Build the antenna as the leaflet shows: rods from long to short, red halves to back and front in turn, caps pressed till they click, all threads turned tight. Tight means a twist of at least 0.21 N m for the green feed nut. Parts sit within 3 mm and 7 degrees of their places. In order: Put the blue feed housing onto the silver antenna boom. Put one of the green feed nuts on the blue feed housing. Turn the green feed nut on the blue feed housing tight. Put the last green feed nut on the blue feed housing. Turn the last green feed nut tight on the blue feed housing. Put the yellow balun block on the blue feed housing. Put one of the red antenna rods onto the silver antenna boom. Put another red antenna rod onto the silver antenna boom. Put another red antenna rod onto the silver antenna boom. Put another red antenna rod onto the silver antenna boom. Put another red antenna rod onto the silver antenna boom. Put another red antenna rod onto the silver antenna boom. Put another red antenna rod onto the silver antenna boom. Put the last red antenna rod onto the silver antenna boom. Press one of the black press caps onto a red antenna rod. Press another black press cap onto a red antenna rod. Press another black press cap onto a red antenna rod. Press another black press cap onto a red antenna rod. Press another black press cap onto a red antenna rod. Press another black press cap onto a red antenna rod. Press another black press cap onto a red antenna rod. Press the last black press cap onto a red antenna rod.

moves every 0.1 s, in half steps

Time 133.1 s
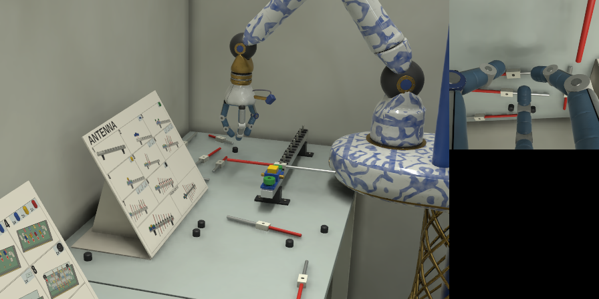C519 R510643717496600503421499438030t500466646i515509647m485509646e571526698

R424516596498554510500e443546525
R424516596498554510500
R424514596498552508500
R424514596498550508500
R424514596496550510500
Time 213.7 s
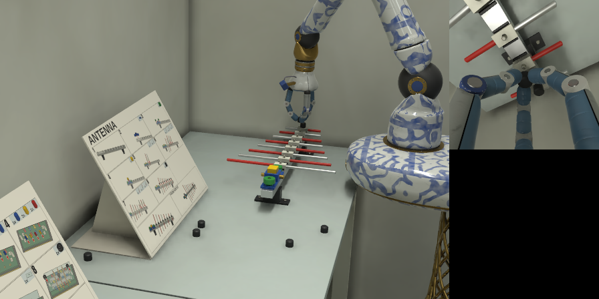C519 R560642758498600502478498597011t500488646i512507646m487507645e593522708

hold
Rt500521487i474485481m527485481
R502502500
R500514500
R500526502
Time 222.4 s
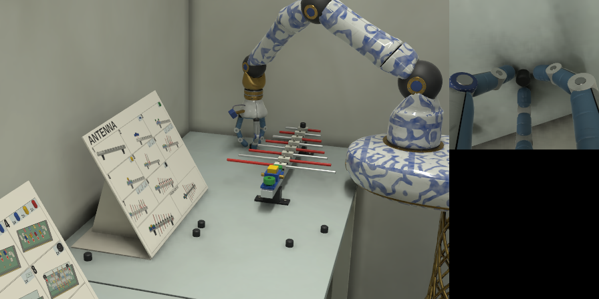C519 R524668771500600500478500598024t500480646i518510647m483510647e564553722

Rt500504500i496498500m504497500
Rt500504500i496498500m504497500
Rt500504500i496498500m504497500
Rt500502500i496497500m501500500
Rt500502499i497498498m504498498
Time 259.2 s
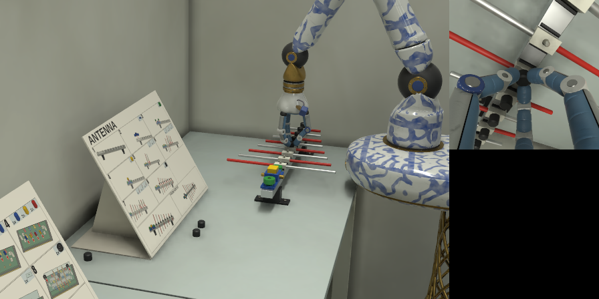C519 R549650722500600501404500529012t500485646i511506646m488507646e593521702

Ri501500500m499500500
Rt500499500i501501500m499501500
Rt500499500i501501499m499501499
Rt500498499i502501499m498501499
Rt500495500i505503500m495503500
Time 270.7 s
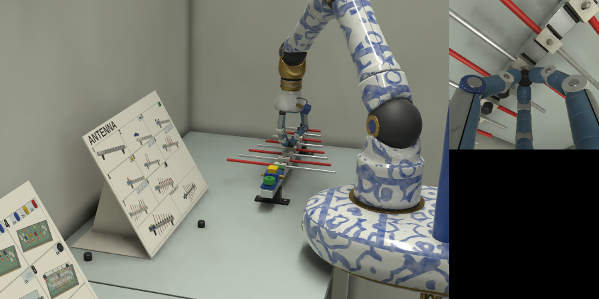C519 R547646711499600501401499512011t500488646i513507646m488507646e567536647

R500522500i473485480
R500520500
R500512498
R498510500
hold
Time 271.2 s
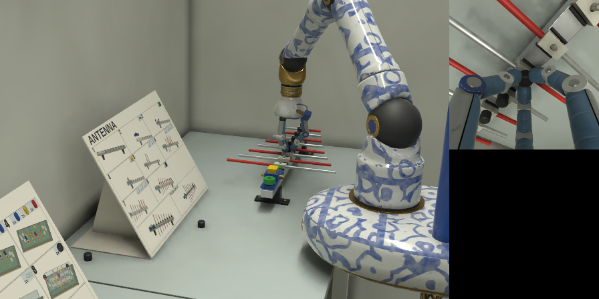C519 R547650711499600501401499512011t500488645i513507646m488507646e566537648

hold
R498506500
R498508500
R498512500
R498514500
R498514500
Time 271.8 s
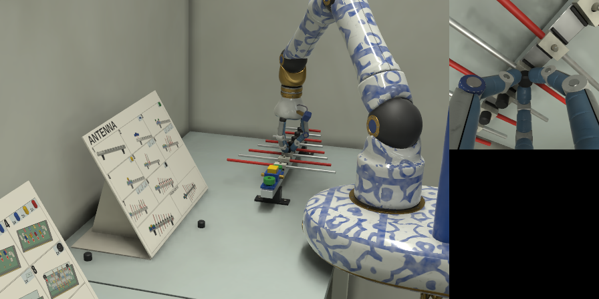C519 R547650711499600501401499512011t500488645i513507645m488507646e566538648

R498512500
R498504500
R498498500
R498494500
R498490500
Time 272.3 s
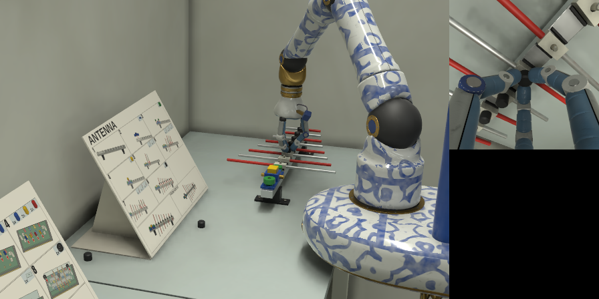C519 R547650711499600501401499512011t500488645i513507646m488507646e566538648

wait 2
Rt500516491i479488486m521488486
Rt500506497i492496496m508496496
Rt500499500i500501500m500501500
Rt500499500i501501500m499501500
Rt500499499i501501499m499501499
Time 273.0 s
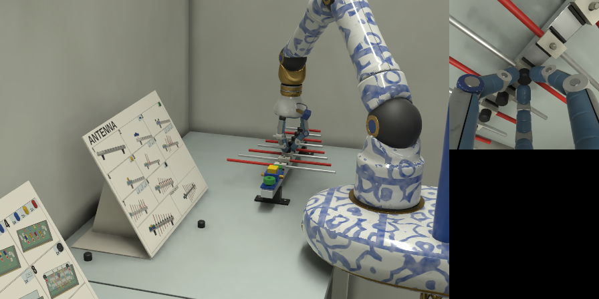C519 R547649711499600501401499512015t500485646i514508646m487507647e566537648

Rt500499499i502501499m498501499
Rt500495500i504502500m495503500
Ri504502501
Rt500496501i503502501
Rt500498500
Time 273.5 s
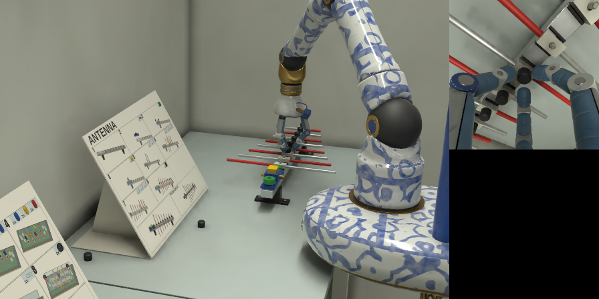C519 R547649711499600501401499512024t500480646i518510646m483510646e566537648

R500494498m499501500
R498464496t500499500
R492432488
R473426457500502500500
R452438423500502500500
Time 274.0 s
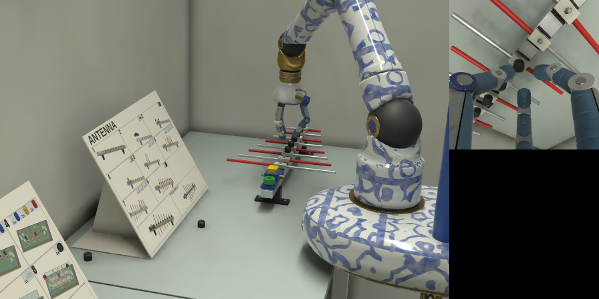C519 R544637706499600501401499512027t500478646i519510646m481511646e567531641

R436462401502502500500
R430484393502504498500
R430496391
R430498391498502500500
R430498389500504500500
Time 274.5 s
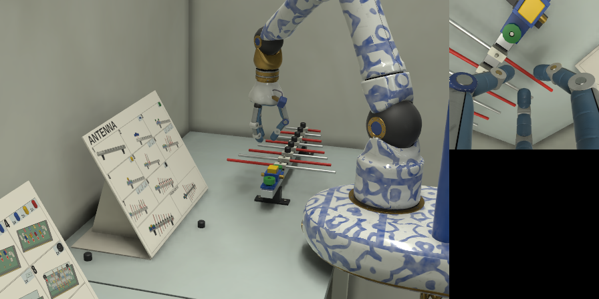C519 R525632678500600503401499515027t500478646i519510646m481511646e564522623

R430500389
R430500391500502500500
R430500393500504500500
R430500393500504498500
R430500391500504498500
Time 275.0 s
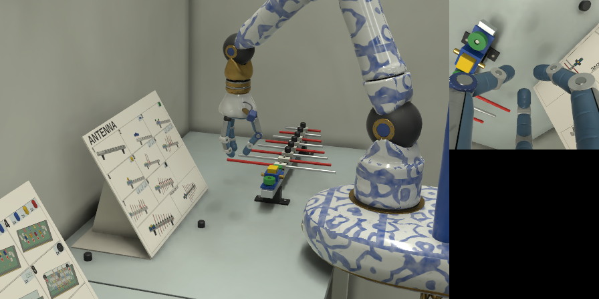C519 R508632652500600505402499518027t500478646i519510646m481511646e559519611

R428500391502502500500
R430500393502502500500
R428500393500504500500
R430500393500504500500
R430500391
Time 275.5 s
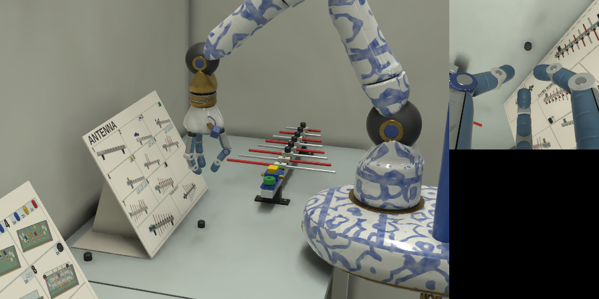C519 R488632622502600506402501521027t500478646i519510646m481511646e549522602

R430500391502502502500
R428500393502504502500
R428500391502504500500
R430500393
R430500393500502502500
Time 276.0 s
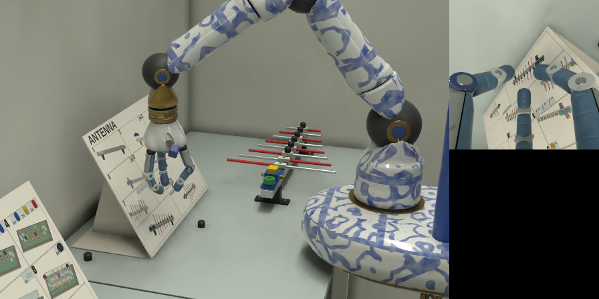C519 R468632593503600508403501524027t500478646i519510646m481511646e535530592

R426504396500504502500
R420510402502504502500
R406528428
R397546462500502502500
R400560508500502502500
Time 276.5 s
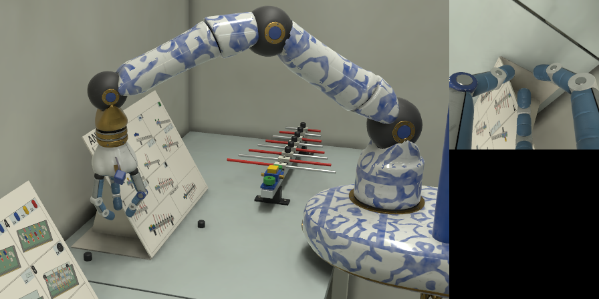C519 R445636569503600509404501527027t500478646i519510646m481511646e516551580

R413566540502502502500
R431560551
R447548547
R471528531
hold
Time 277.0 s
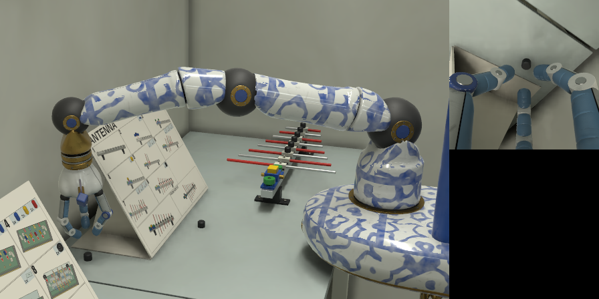C519 R426651578504599510404501529027t500478646i519510646m481511646e504579582

hold
R498498502
hold
hold
hold
hold
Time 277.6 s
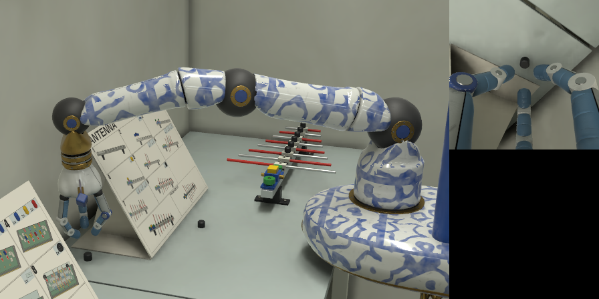C519 R426651579503599510404500529027t500478646i519510646m481511646e504579582

R500536516504500506500
R499570528508500512500
R499574524506500510500
R498560514
R500540508502500502500
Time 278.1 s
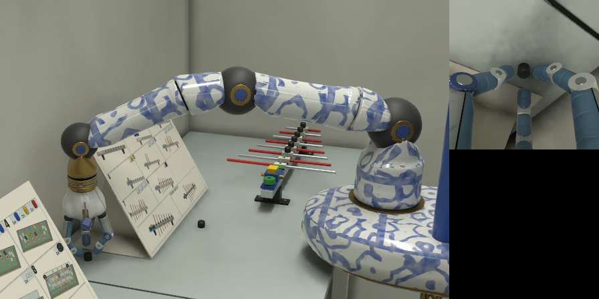C519 R426664583497599514404493529027t500478646i519510646m481511646e504579583

R500522504
R500508500
hold
hold
Rt500504500i496498500m504498500
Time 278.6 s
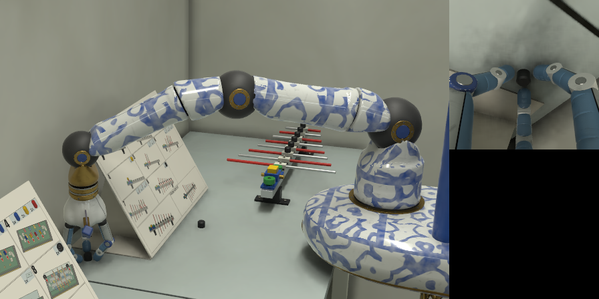C519 R425668584497599515405493529027t500478646i519510646m481511646e504580583

hold
Rt500505500i496498500
Rt500504500i496498500m504498500
Rt500504500i496498500m504498500
Rt500505500i496498500m504498500
Rt500502499i497498499m502498499
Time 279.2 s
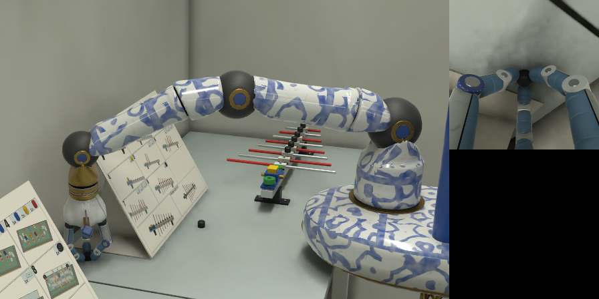C519 R425668584497599515405493529015t500485647i513508647m486508647e504580583

Rt500506496i492495495m507495495
Rt500509495i487492492m513492492
Rt500510495i487492492
R502480496
R504444490
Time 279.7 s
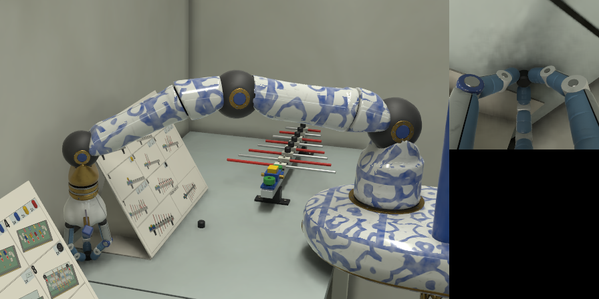C519 R426667583497599515404493529013t500485646i512507646m487507646e504579583

R517416474i488493493m512494494
R537406453498500500500
R563422437
R587450430
R603472460
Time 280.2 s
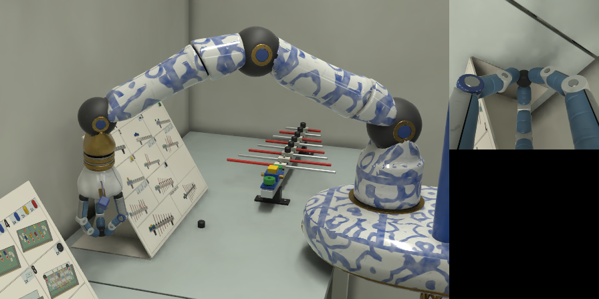C519 R438647570496599514404492528013t500485646i512507646m488507646e515555577

R608484518498500498500e562406523
R603492568
R592496596498502496500
R582496606498502496500
R578498608
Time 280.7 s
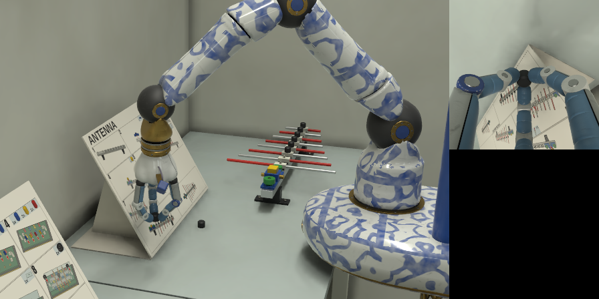C519 R464645586496599513404492529013t500485646i512507646m488507646e531533587

R578498610498500496500
R576498610
R574498610498500498500
R574496610
R576496610
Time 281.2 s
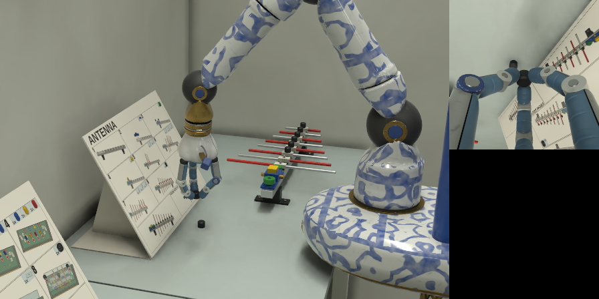C519 R485644616496599511404493528013t500485646i512507646m488507646e544524600

R574498608498502498500
R574498608
R574498608
R574496608500500498500t500510495i488492493m511493494
R574496608
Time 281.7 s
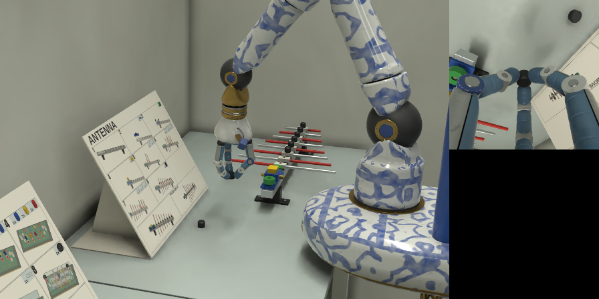C519 R504644643497599510404494529013t500485646i512507646m488507646e555521611

R574496608498500498500
R574498608
R574498608
R574498606
R572496607500500500500
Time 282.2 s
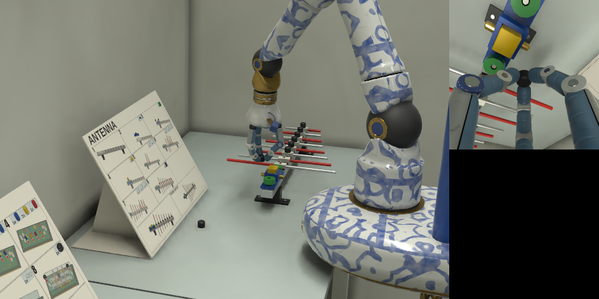C519 R527643675498600508404495529013t500485646i512507646m488507646e562523624

R572496607
R564498597
R554498577
R535498551
R515500524
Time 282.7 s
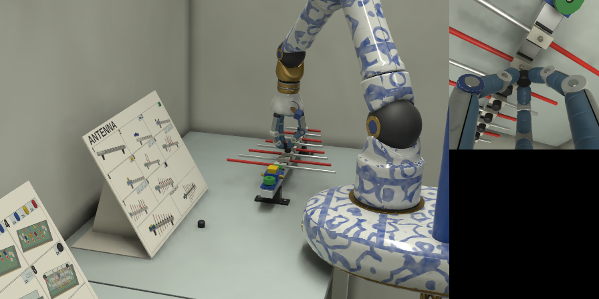C519 R542642697498600508404496529013t500485646i512507646m488507646e568527636

R502500504
hold
hold
R498512500500500498500t500516491i481488487m518490488
R496526500t500522487i475484480m525486482
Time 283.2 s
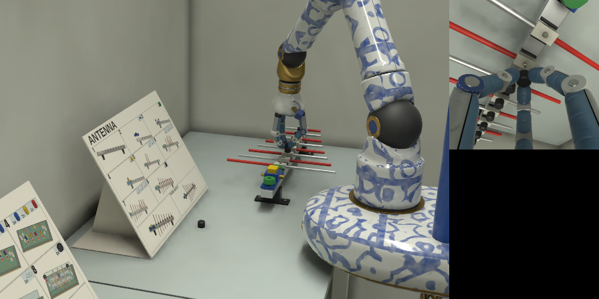C519 R543643699498600508404496529012t500486646i512507646m488507645e568528636

R496528502i474484480
R500524500
R502520500
R500518500
R500514500
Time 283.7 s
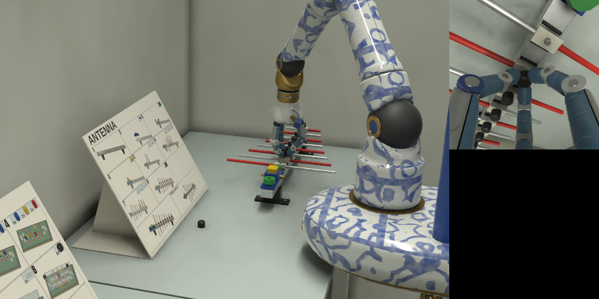C519 R543649699499600508404496529011t500486645i512507646m489507645e566530639

hold
hold
R500498502
R500494502
R500494500
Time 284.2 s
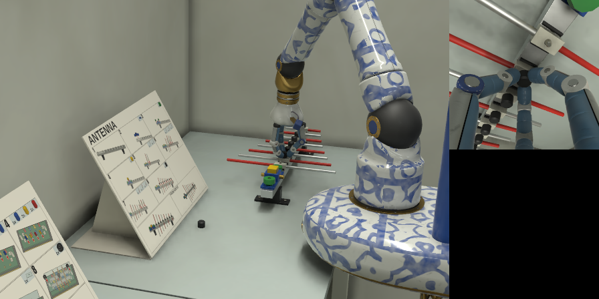C519 R543650699499600508404497529011t500486645i512507646m489507645e566531639

hold
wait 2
Rt500511495i486491492m512492493
Rt500501500i499500500m501500500
Rt500499500i501500500m499500500
Rt500499499i501501499m499501499
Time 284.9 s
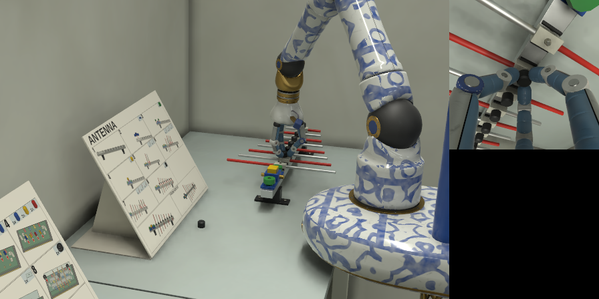C519 R543649699499600508404496529015t500484646i514508647m487508646e566530639

Rt500498499i501501499m499501499
Rt500498499i502501499m498501499
Rt500498500i502501500m498501500
Ri502501500
Rt500498501i502501501m498501501
Rt500498501i502501501m498501502
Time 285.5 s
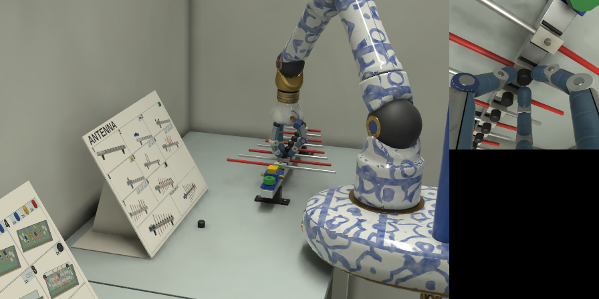C519 R543649699499600508404496529023t500481646i517509646m484510646e566530639

Rm498501502
Rm498501501
Rt500499500i501501500m499500500
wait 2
Rt500504500i496498500m504497500
hold
Rt500504500i496498500m504497500
Rt500504500i496498500m505498500
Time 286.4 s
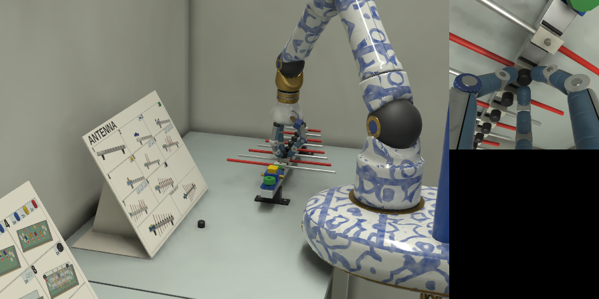C519 R543649699499600508404496529019t500483646i515509647m485508647e566530639

Rt500504500i496498500m505498500
Rt500501500i499500500m501500500
Rt500508496i489494494m511493493
Rt500516490i479488485m521487484
Rt500522486i472484478m528484478
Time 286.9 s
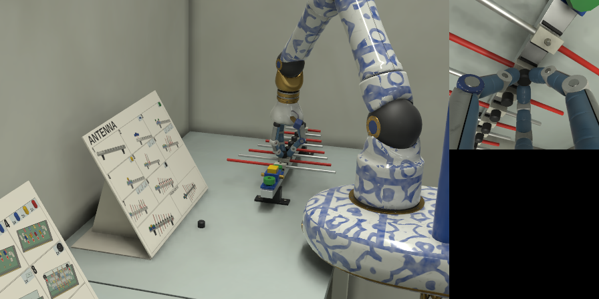C519 R543649699499600508404496529012t500486646i512508646m489506646e566530639

Ri473484480m527485480
R500502500t500521488m526486481
R500506500
R500510500i474483480
R500512500
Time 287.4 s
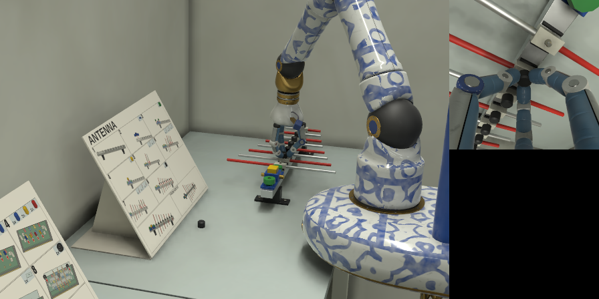C519 R543650699499600508404496529011t500486645i512508645m489506645e566531640

R500512500
hold
R500506500
R500498500
R500492500
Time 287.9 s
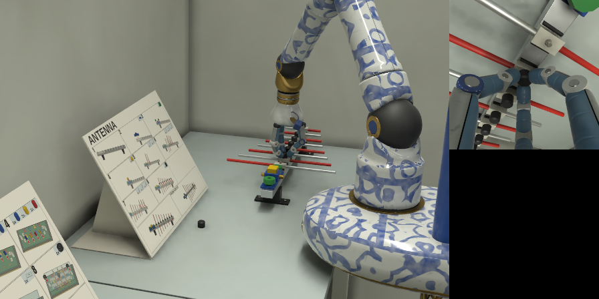C519 R543650699499600508404497529011t500486645i512508645m489506646e566531639

R498490500
R498488500
R500488500500500500500i475483481
R500490500
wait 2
Rt500511495i486491492m514493492
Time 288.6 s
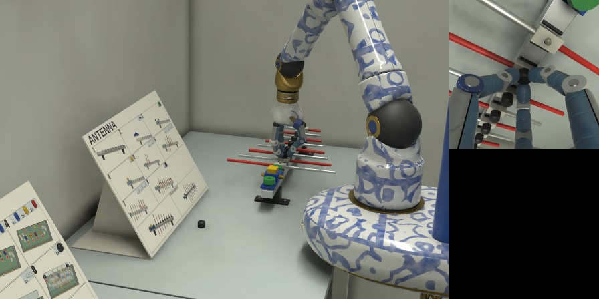C519 R543649699499600508404497529012t500485646i513507646m489505646e566530639

Rt500501500i499500500m500500501
Rt500499500i501500500m499500500
Rt500499499i501501499m499501499
Rt500498499i501501499m498501499
Rt500497500i502502500m497502500
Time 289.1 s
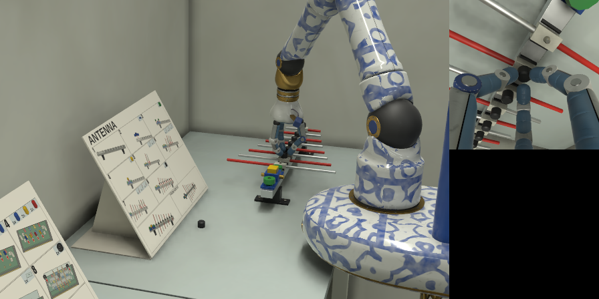C519 R543648699499600508404496529015t500483646i514508646m488506645e566530639

Rt500496501i504502501m494504501
Rt500496501i504502501
hold
Ri502501500m498502500
R498482494
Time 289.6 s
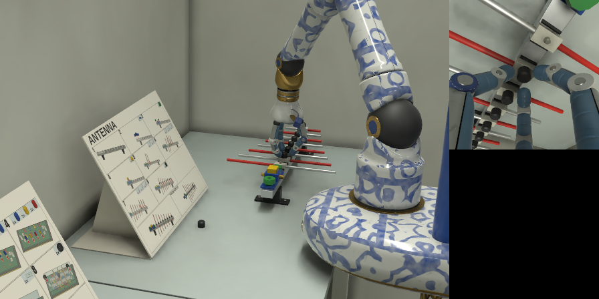C519 R543648699499600508404497529026t500478647i518511647m482510646e566530639

R494452486m499501500
R475444463
R448466429498500500500
R430494407496500498500
R424508400496500498500
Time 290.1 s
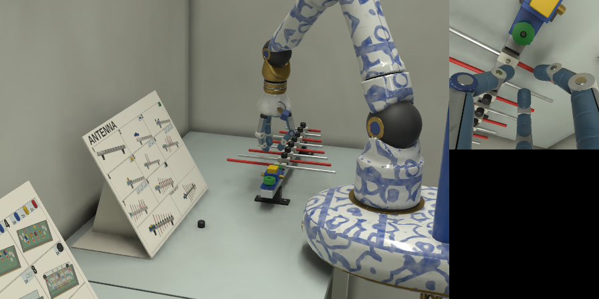C519 R530640682500600507404497529028t500478647i519511647m481511646e565524627

R424516398496500500500
R424518400494500500500
R424520400
R424520400496500500500e466504481
R426518402496500500500
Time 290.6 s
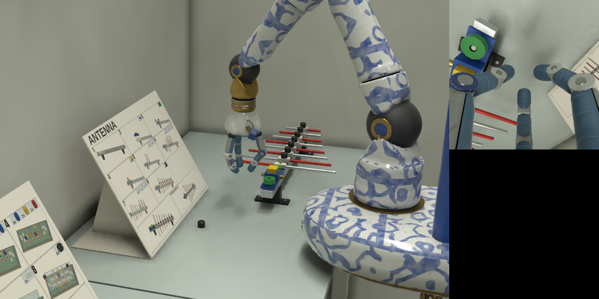C519 R509645655500600504404499529028t500478647i519511647m481511646e556523619

R426518402496500500500
R424520402496500500500
R426520404496500500500
R434516415
R446512429
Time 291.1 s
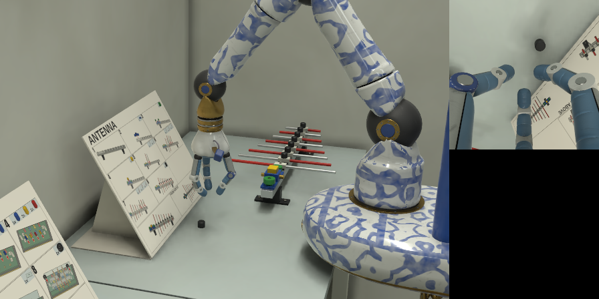C519 R490650629501600501404500529028t500478647i519511647m481511646e543527612

R465508451498498502500
R486504480
hold
R500500502
hold
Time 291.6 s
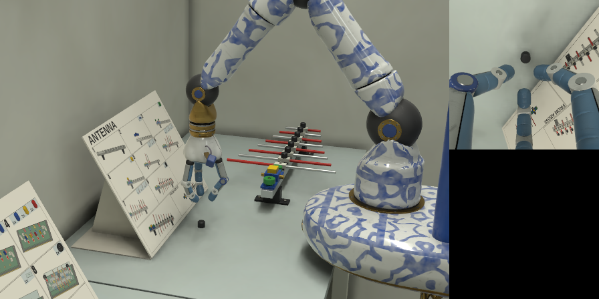C519 R486651625500600500404500529028t500478647i519511647m481511646e540529610

R498512500
R496536504
R496556504
R498562502
R500554500
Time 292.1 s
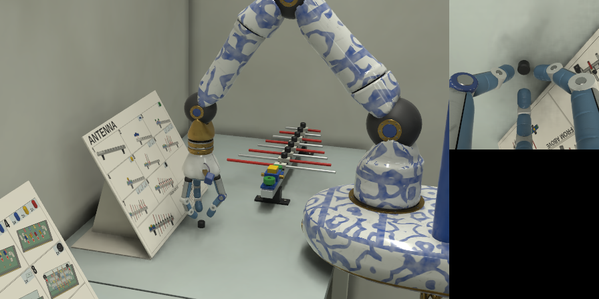C519 R486663626500600500404500529028t500478647i519511647m481511646e534534613

R500542500
R500526500
R500510500
hold
hold
R500500500t500506500i496498500m504498500
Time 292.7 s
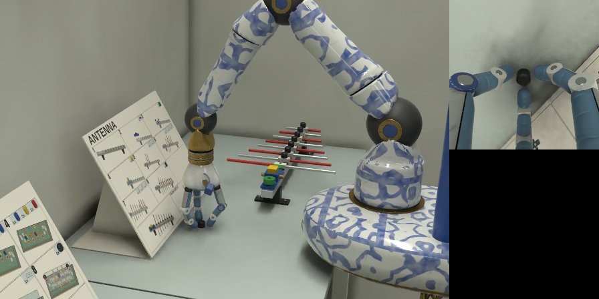C519 R486668626500600500404500529028t500478647i519511647m481511646e530538614

hold
Rt500506500i496498500m504498500
Rt500506500i496497500m504498500
Rt500506500i496497500m504498500
Rt500502500i498499500m504497500
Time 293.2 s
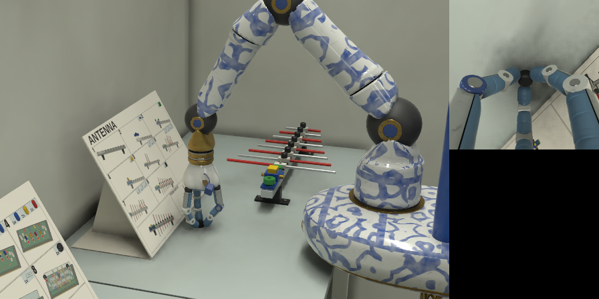C519 R486668626500600500404500529016t500486647i514508647m486509647e530538614

Rt500504498i496497498m504497498
Rt500508495i490494494m509494494
Rt500512493i485492491m513492491
Rm513492492
R502480502
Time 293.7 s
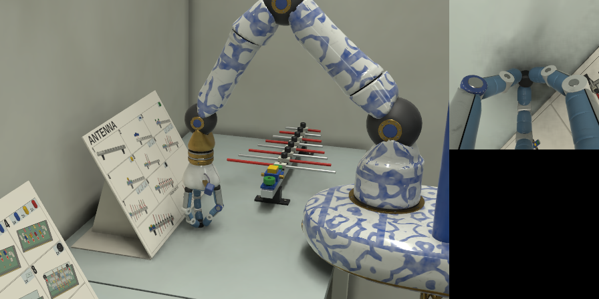C519 R486668626500600500404500529012t500488646i513508646m487508646e530538614

R502448504t500510495
R510424522
R523416548
R536428573498502498500
R544454593
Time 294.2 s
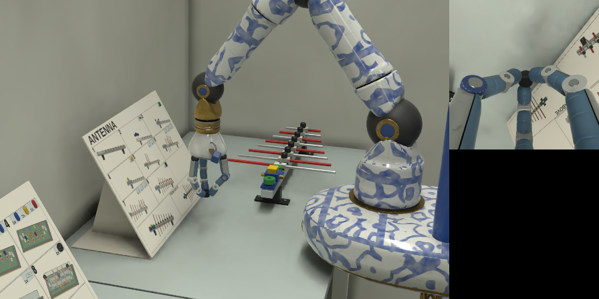C519 R489651633499600500404499529012t500488646i513508646m487508646e543528615

R552474605
R558484607
R566488603
R576490596
R584490590500500500500
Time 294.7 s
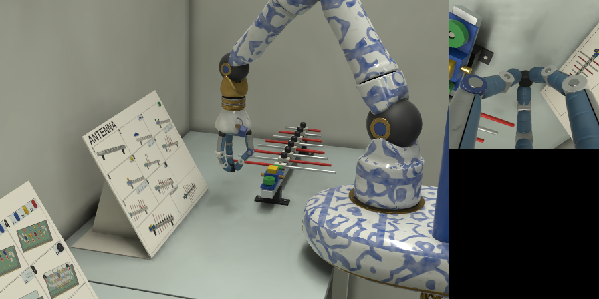C519 R505645660500600500404500529012t500488646i513508646m487508646e553526625

R592490582
R596490574
R595490568
R585492558
R571494547
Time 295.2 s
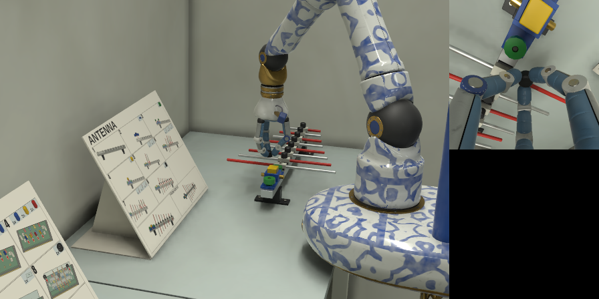C519 R533643683500600500404500529012t500488646i513508646m487508646e565525631

R547494531
R520496514
hold
hold
R502514500502500500500t500512494i483491490m516492491
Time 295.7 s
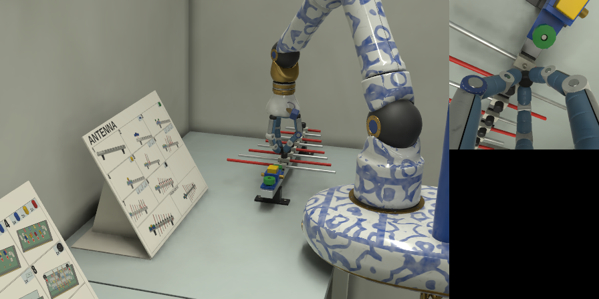C519 R539642687500600500404500529012t500488646i513508646m487508646e567525632

R504526498t500519489i474486482m524487484
R502526498t500521488i472485479m527485481
R500520500t500521487m527485480
R500520500i472485478
R500520500
